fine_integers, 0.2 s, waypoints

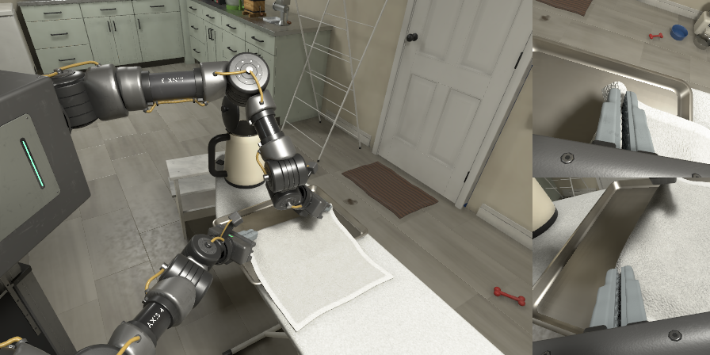R 452 320 951, 29 86 -42, 95 -33 0, 3. L 625 491 953, 51 61 -61, 77 -64 0, 4. Camera 641 -299 1596, -20 79 -58, 97 26 3
45196,31973,95117,-18126,-12915,-11513,282,62532,49130,95319,-22802,-10710,-11288,412

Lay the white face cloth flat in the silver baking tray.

42199,34157,94701,-18433,-12882,-11505,151,59578,51550,94892,-23011,-10350,-11423,606
